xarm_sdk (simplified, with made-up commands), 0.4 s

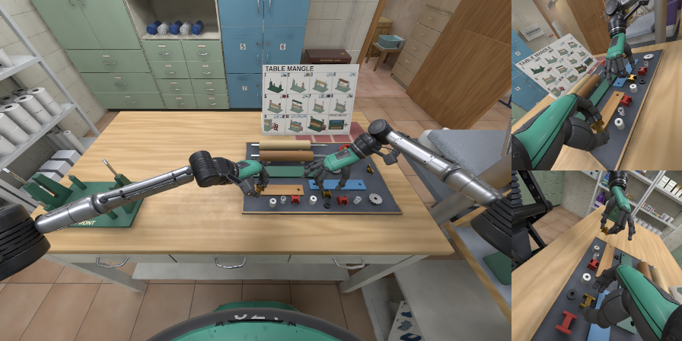R 485 -251 60, -21 2 -98, 4 100 1, 38, tips 20 20 125, 21 73 125, 4 73 125, -15 134 108, -39 124 85. L 446 -9 100, -2 -25 -97, -79 59 -13, 22, tips 21 -29 125, 22 -68 125, 4 -66 124, -16 -134 108, -39 -123 85. Base. Head 0 46. Camera 102 0 580, 66 0 -75, 0 -100 0
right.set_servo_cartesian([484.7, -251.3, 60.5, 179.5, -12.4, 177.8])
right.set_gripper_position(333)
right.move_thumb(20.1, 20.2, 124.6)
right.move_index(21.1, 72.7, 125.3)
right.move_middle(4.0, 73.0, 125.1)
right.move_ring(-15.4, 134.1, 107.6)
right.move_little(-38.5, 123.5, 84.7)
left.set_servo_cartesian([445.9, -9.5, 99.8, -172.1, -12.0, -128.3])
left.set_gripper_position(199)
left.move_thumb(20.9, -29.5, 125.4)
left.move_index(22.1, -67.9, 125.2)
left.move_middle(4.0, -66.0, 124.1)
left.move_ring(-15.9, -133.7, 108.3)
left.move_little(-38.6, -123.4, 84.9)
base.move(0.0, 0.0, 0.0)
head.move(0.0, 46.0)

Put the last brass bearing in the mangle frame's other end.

right.set_servo_cartesian([483.7, -250.8, 28.5, 179.5, -12.3, 177.8])
right.set_gripper_position(334)
right.move_index(21.1, 72.6, 125.3)
right.move_middle(4.0, 72.9, 125.0)
right.move_ring(-15.4, 133.3, 108.0)
left.set_servo_cartesian([445.9, -9.5, 100.1, -172.1, -12.0, -128.3])
left.set_gripper_position(70)
left.move_thumb(20.3, -42.3, 121.7)
left.move_index(22.5, -62.0, 123.6)
left.move_middle(4.2, -60.9, 122.0)
left.move_ring(-15.8, -133.3, 108.5)
